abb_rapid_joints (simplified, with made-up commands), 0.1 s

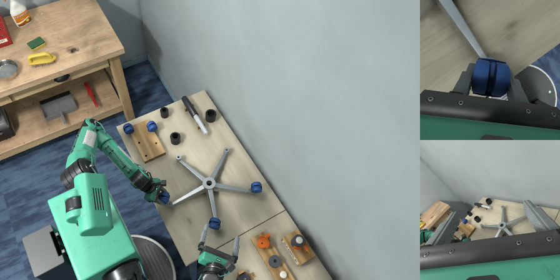R joints 13 72 24 143 -83 50 30, 430 -246 530, 66 71 -22, 64 -70 -32, 110. L joints 28 56 -70 140 26 -67 -145, 364 139 76, 36 -35 -86, -71 -70 -1, 49. Torso joints 711. Base. Camera 182 -493 1781, 28 41 -87, 86 -51 4
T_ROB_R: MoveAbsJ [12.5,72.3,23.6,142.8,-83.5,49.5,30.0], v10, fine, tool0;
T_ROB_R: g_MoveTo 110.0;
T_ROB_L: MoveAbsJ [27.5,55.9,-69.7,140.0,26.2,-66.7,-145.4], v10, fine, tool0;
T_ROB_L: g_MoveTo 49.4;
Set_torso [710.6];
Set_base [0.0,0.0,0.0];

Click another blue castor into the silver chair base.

T_ROB_R: MoveAbsJ [12.5,72.2,23.8,142.9,-83.5,49.6,30.0], v10, fine, tool0;
T_ROB_L: MoveAbsJ [27.6,54.6,-70.1,138.6,25.8,-66.7,-145.6], v100, fine, tool0;
T_ROB_L: g_MoveTo 36.4;
